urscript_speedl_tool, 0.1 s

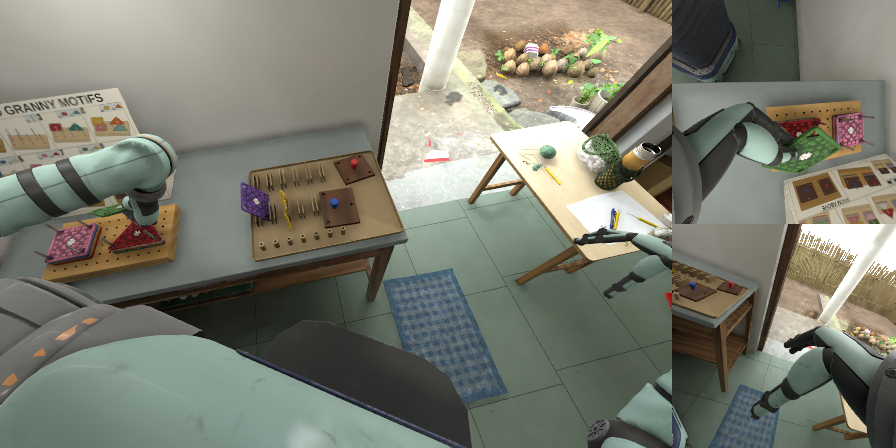R 450 443 177, -43 90 0, 0 0 100, 81, tips 13 -10 103, 18 89 104, 3 90 105. L -458 443 314, -85 39 36, -19 -86 48, 2, tips 12 -30 105, 18 -43 106, 3 -46 105. Base. Head 20 54. Camera 618, -2 85 52, 100 3 0

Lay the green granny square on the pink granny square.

speedl(in_tool([0.000, 0.000, 0.000, 0.00, 0.00, 0.00]), a=5) # right
rq_move(0) # right
set_thumb([0.000, 0.000, 0.000]) # right
set_index([0.000, 0.000, 0.000]) # right
set_middle([0.000, 0.000, 0.000]) # right
speedl(in_tool([0.095, 0.016, 0.231, -0.26, 0.69, -0.37]), a=5) # left
rq_move(255) # left
set_thumb([0.000, 0.000, 0.000]) # left
set_index([0.000, 0.000, 0.000]) # left
set_middle([0.000, 0.000, 0.000]) # left
set_base([0.000, 0.000, 0.00])
set_head([0.00, 0.00])
